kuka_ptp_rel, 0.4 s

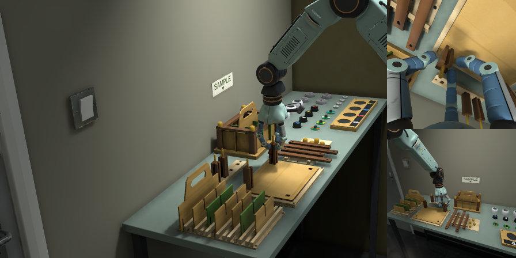R joints 15 29 101 -3 40 -99, 478 -153 91, 2 -8 -100, 7 99 -8, 31, tips 0 -37 146, 15 9 147, -15 8 147. Torso joints 272. Base. Camera 14 1422 772, 40 -85 -35, -91 -40 -8

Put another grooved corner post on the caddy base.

PTP_REL {A1 -2.41, A2 -3.21, A3 -6.55, A4 0.85, A5 10.16, A6 1.95}
GRIP(31.5)
